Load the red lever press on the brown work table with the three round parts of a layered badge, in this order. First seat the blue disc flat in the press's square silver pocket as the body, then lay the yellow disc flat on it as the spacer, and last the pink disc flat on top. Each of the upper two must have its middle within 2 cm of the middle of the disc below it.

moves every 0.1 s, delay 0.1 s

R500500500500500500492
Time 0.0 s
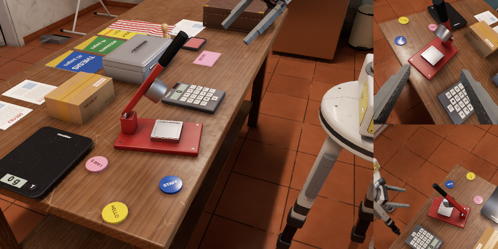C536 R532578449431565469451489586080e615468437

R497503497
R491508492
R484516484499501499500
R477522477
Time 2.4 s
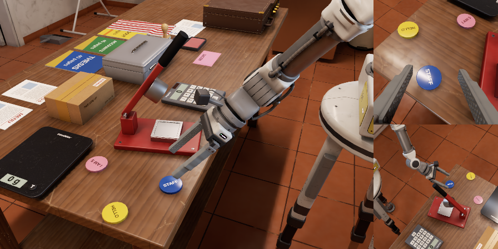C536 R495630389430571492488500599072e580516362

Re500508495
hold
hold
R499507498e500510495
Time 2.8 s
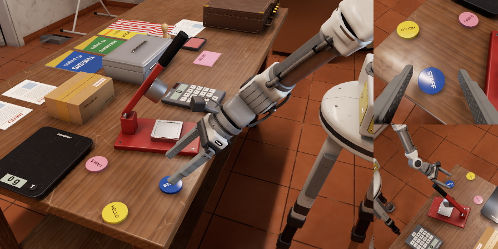C536 R494632388430571492489500599072e581521359

R497515496e501521489
R497519496e503528486
R498519497e504529486
R499515498e504524489
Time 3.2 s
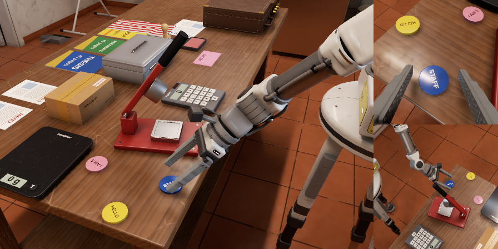C536 R493638387430571492489500599072e581528355

R499511500e503518492
R500506500
hold
hold
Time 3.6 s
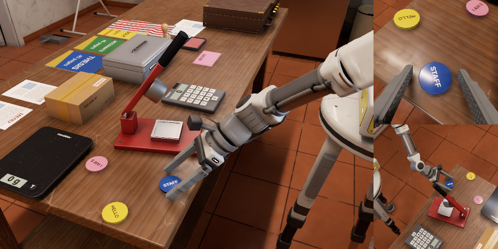C536 R493642387430571492489500599072e582535352

R500500500500500500460
R500500500500500500460
R500500500500500500460
R500500500500500500460
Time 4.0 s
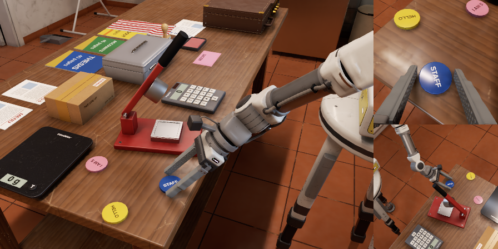C536 R493642387430571492489500599052e582536352

R500500500500500500490
R500500500500500500490
R500499501500500500490
R501493502e505499497
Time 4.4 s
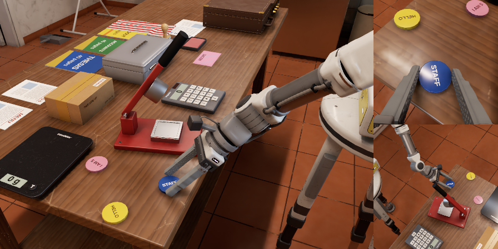C536 R493642387430571492489500599051e582535352

R502486505e508497496
R505481513e506490499
R509478523500501500500
R513479534500503500500
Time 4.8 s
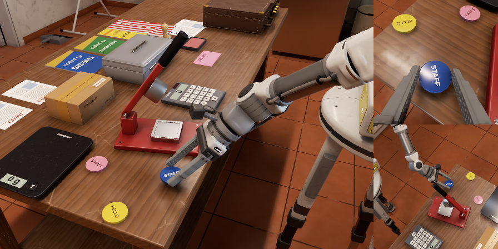C536 R494636390430571492490500599051e584534351

R516481541500504500500
R517485545500505500500
R517487547500506500500e488494510
R516492547501506500500e485500511
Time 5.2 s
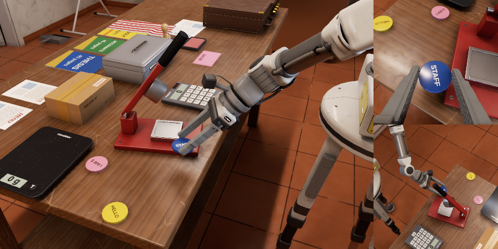C536 R502627410429571498497500600051e580526357

R514496546501505500500e480503513
R508500539500503500500e478506514
R502502532500503499500e479508515
R495504521
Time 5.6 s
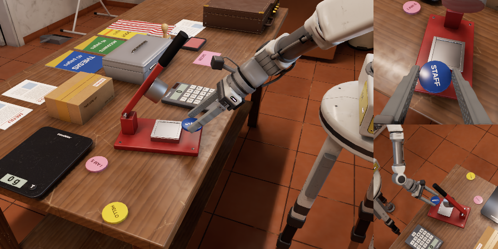C536 R506627426429571502502500600051e574528361

R490504511
R493503504
hold
R500500500
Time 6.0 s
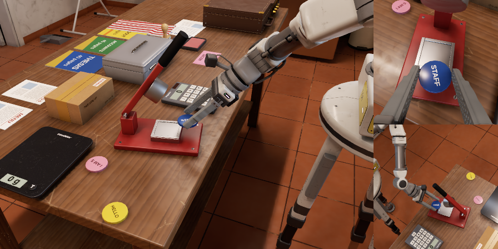C536 R503628430430571502503500600051e569530365

hold
R498501500
R491501500
R483502500
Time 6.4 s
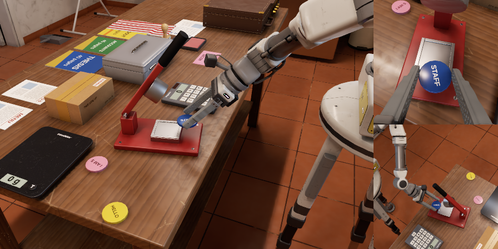C536 R502628430430571503503500600051e568530365

R476504500500500501500
R474506501e491508506
R477508501e491511505
R484509501e492510505
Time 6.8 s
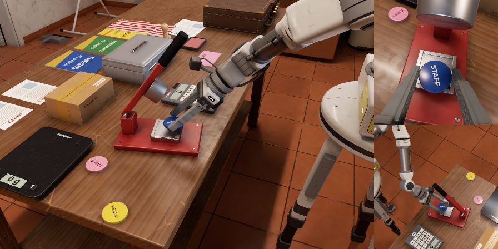C536 R492630430429571503503500600051e565531367

R492510499e495510502
R497509500e497509500
Re499506499
R500501500499500500500
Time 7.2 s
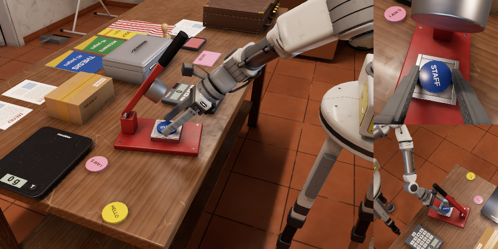C536 R489634430429571503503500600051e563535368

hold
R500500500
R500500500500500500512
hold
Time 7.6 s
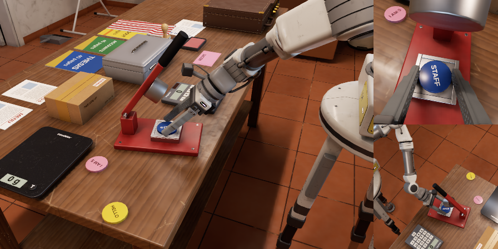C536 R489634430429571502503500600052e563536368

hold
hold
hold
hold
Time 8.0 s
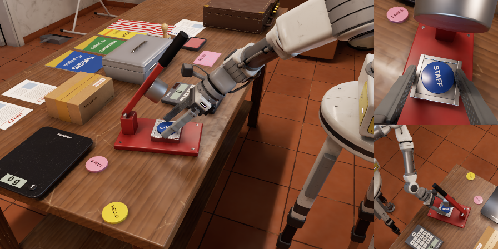C536 R489634429429570501502501600062e563536368

R508495503
R515490502501501500510
R518486495
R517486487
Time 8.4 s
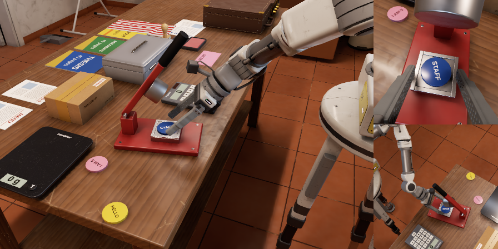C536 R494630429429570502503500600072e566532367

R508488478500499500500e520487486
R496491470500498500500
R484494460501496500500
R476496453501495500500
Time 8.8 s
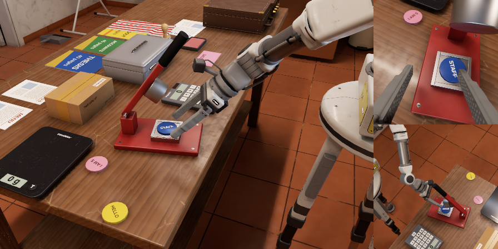C536 R495627419429570501501500600072e572528362

R473498450500495500500e513494492
R473500449500495500500e509498494
R474502449500494500500e506501495
R475504449500494500500e503502497
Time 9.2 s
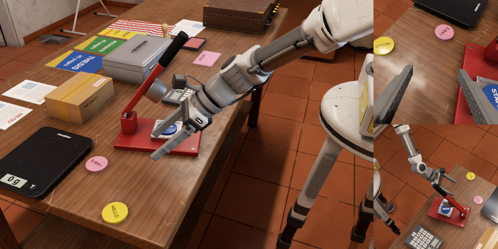C536 R482626396429570495492499600072e578525359

R475508449500494500500e500507497
R476511450500495500500e497511497
R477515456500496500500e493515499
R479517463500496500500e491517500
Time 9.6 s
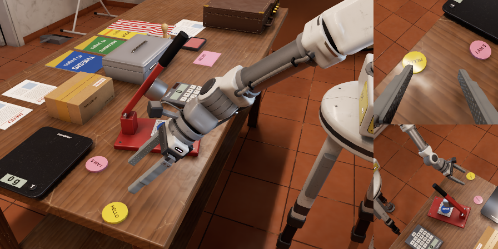C536 R473630377430571490486499599072e577528358

R483517475
R488515486
R494509495
R498503499
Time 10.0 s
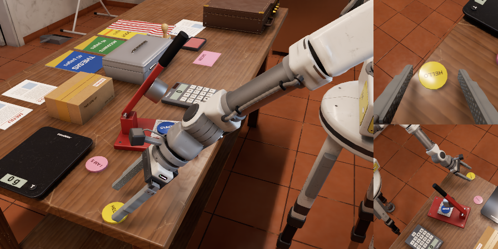C536 R467637368430571489483499599072e573535358

hold
hold
R497506499
R494511497
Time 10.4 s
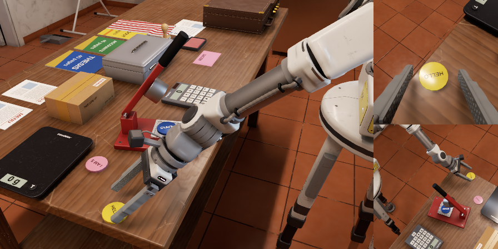C536 R466637367430571488483499599072e573535358

R494513498
R497510498
R499506500499500499500
hold
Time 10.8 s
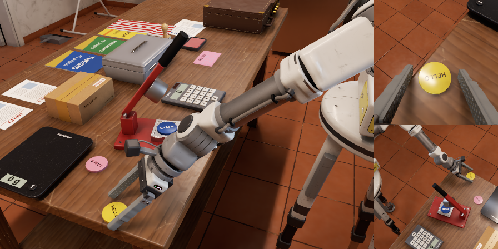C536 R465642366430571488483499599072e571540359

hold
hold
R500500500500500500460
R500500500500500500460
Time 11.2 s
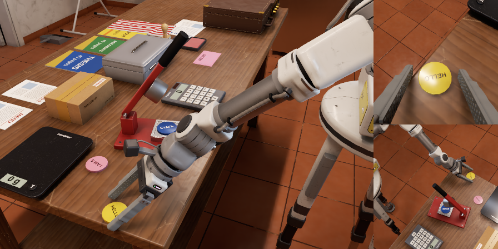C536 R464642367431571488483500599071e570539360

R500500500500500500460
R500500500500500500460
R500499500500500500490
R502493502500500500490
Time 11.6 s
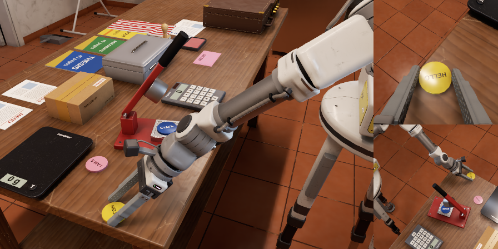C536 R464642367431571488483500599051e570539360

R505486506500500500490
R511480516
R517478526500501500500
R523478535500502500500
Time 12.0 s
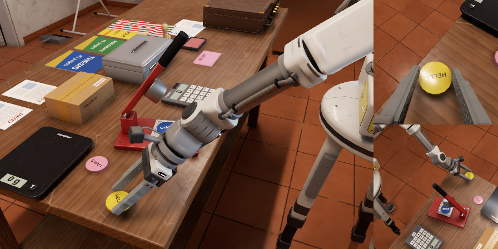C536 R468636371431571488483500599051e572534360

R527481541501503500500e513485496
R529485544501504500500
R531487545500505500500
R531489546500505500500
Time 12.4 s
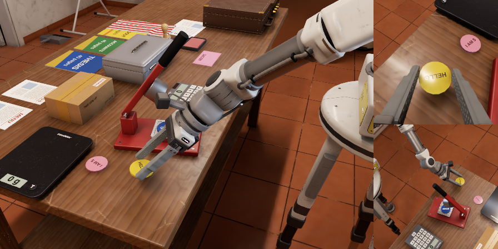C536 R479628388430571492488500599051e577527358

R531492545500505500500
R531494545500506500500e501498500
R531497546500506500500
R531500545501505500500
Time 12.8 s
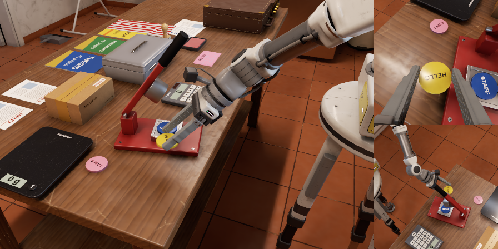C536 R492624407429571497496500600051e578524359

R530502545501505500500
R524503539500504500500e485510508
R515505531e484512507
R505506521500501500500
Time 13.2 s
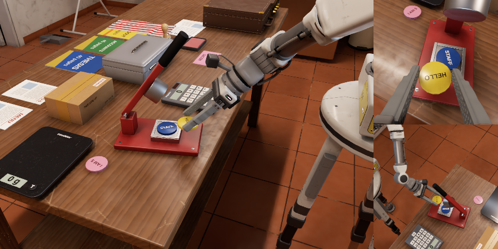C536 R504626426429570501502500600051e572528362

R497505513500501500500
R496503506
hold
hold
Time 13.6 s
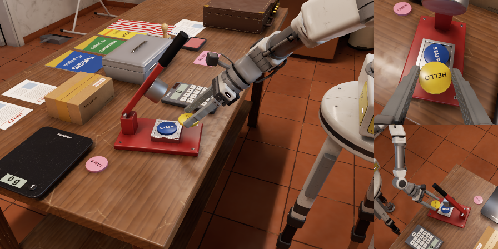C536 R503627430429570502503500600051e569529364

hold
hold
R491501500
R481502500
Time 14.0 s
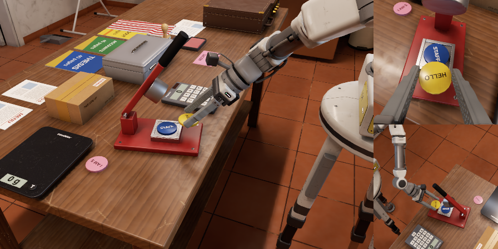C536 R503627430429570502503500600051e569530364

R474504501
R473505501500501500500
R476507501e491506507
R483508501e493510503
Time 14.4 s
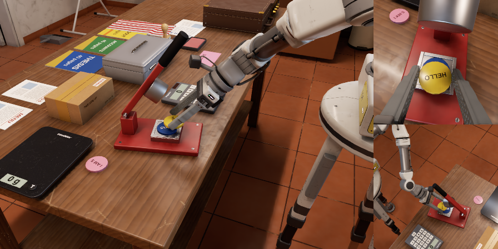C536 R492629430429571502503500600051e566530367

R490509501e495511501
R496509501e497509499
hold
hold
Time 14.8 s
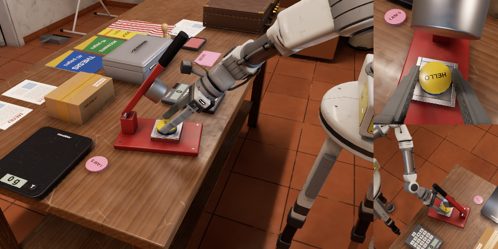C536 R489632430429570503503500600051e563534368

R501501500
hold
R501501500500500499512
hold
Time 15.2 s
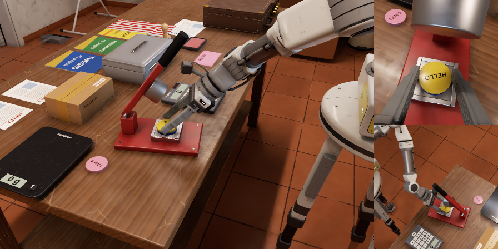C536 R489632430429570502503500600052e563534368

R499500500500500500500
hold
hold
hold
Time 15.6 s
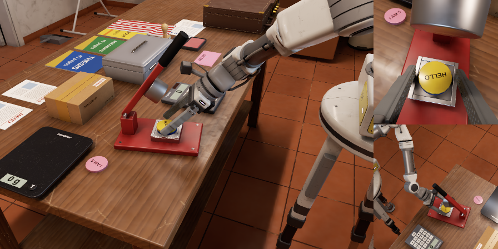C536 R489633430429571503503500600063e563534368

R506495499
R513490498500500500509
R518487494500501500500
R518488489500502500500
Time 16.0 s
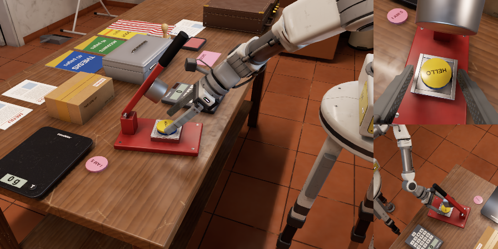C536 R492630430429571503504500600072e565532368

R510489482500504500500e522487485
R499492476500505500500
R484495469500509500500
R474498466500512500500e521496485
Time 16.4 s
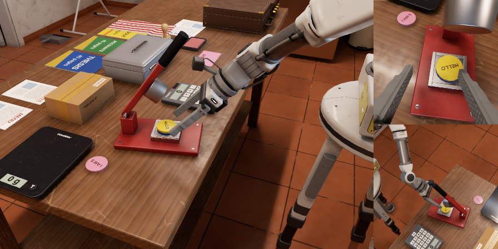C536 R493626420430571509512500599072e575525361

R466501466500514500500e515506486
R461505470500515500500e503511493
R456507475500515500500e487506507
R453508482501514500500
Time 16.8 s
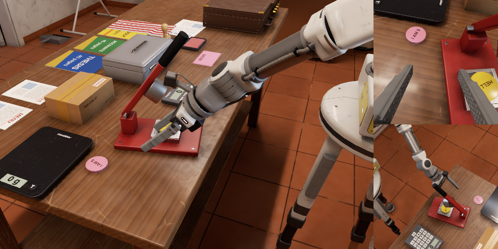C536 R480627408433571521530500595072e578527358

R450509487501512500500
R450510492500510501500
R455511497499508501500
R462513501500506500500
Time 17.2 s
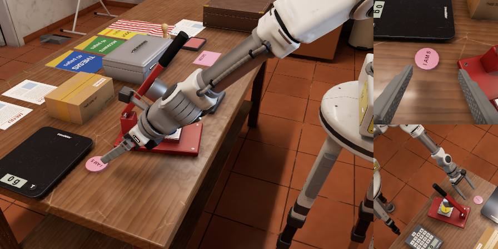C536 R459631403437570533546500589072e564528370

R472514503500504500500
R483513503
R492508502
hold
